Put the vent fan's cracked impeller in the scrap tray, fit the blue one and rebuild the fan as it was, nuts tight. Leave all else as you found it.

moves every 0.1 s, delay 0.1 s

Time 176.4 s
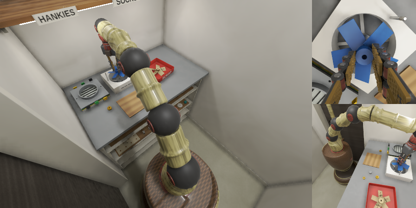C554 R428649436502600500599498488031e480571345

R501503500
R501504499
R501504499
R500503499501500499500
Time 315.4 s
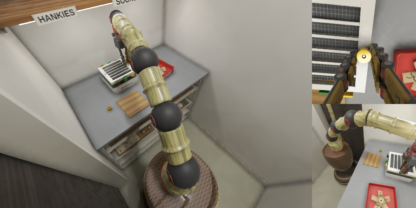C554 R445644449500600500554500584025e488575352

R500499498500442500500
R500498498500440500500
R501498498500440500500
R501498499500440500500
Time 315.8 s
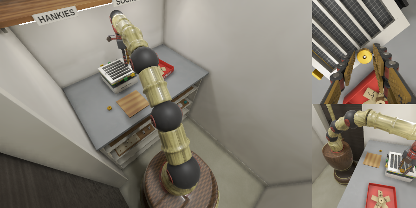C554 R445644449500600500476500597034e488575352

R501498499500440499500
R500498499500440499500
R500498498500440500500
R500498498500441500500
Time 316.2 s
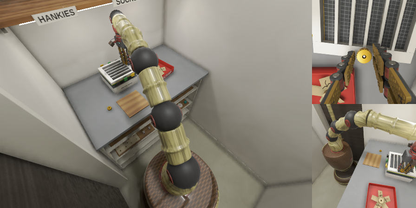C554 R445644449500600500412500547034e487576353

R501498498501441500500
R500498498501440500500
R500498498500440500500
R500499498500440499500
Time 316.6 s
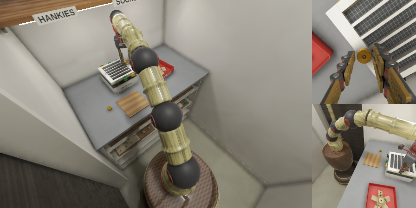C554 R445643449500600500406500467034e488575352

R500499499500441499500
R500498498500441500500
R500498498500440500500
R500498497501440500500
